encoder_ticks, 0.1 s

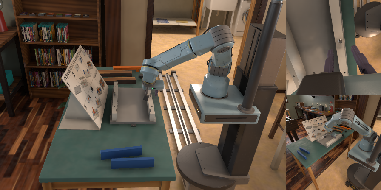R joints -70 51 -62 111 12 59 70, 476 154 889, 1 -40 -92, -100 -4 0, 42. Torso joints 478. Base. Camera 598 1338 1555, -7 -87 -49, -100 6 5
1247,2626,1342,3314,2184,2715,2841,42,478,0,0,2048

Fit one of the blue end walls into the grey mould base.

1222,2621,1359,3285,2166,2709,2819,42,477,0,0,2048
